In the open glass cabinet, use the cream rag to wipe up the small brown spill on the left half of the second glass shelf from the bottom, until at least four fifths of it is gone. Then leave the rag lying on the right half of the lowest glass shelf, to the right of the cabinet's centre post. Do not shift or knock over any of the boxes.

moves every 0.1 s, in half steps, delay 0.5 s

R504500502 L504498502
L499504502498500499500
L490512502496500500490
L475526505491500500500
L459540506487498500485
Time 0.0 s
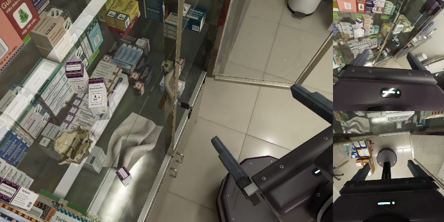C562 R537582379500600500538500592110e615517392 L531580291469545584583469547110e608589194

L444556507484496501500
L436570510481492502489
L439580514482488504500
L444586516483486507488
L452590518485484508500
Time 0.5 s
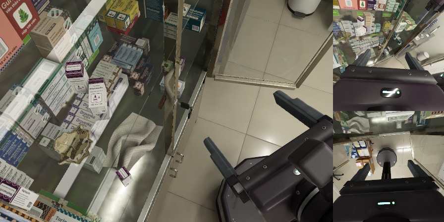C562 R537582379500600500538500592110e614517392 L526585291469549581583471549093e605586194

L458592521486480506488
L464594522488478505500
L468596524492478507488
L470598523492478507500
L475596523493478505487
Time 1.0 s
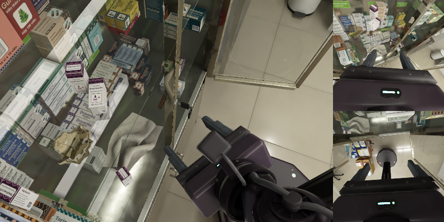C562 R537582379500600500538500592110e615517392 L508609295460561568578484561067e588580195

L478596525493476505500
L481598524493474505490
L484600523493474505500
L484598523494476504495e434544545
L485598524494474504500e432546553
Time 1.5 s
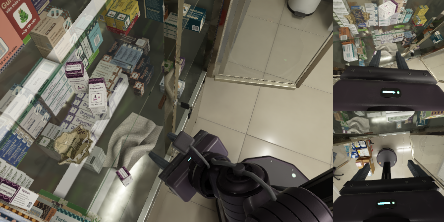C562 R537582379500600500538500592110e615517392 L499633301446565554566492575036e577581198

L487598525493474505500
L490600524491474504500
L491598522491474504500
L493590519491476504500
L496578516493478505500
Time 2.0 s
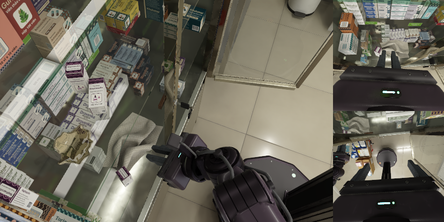C562 R537582379500600500538500592110e615517392 L493661307434566536548500588015e559590207

L498558513495484506500
L500536509495490504500
L502518505
hold
R504498500
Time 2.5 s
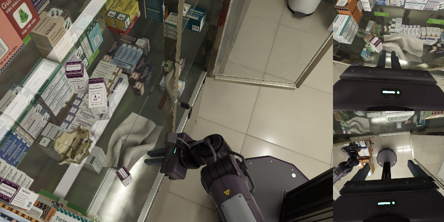C562 R537582379500600500538500592110e615517392 L489689313425565512524510597015e544609228

hold
hold
hold
hold
L504498502
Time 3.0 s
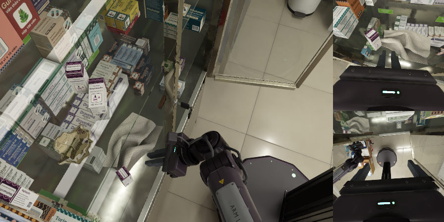C562 R537582379500600500538500592110e615517392 L489695314423564508520512597015e542612234

hold
hold
hold
L495502502
L483506502
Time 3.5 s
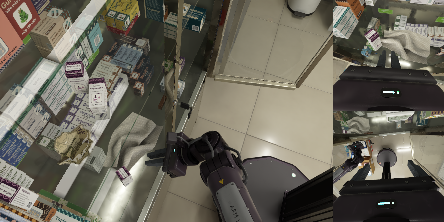C562 R537582379500600500538500592110e615517392 L489695314423564508520512597015e542612234

L467512503
L455518504
L448520505500498500500
L451522504
L463522501
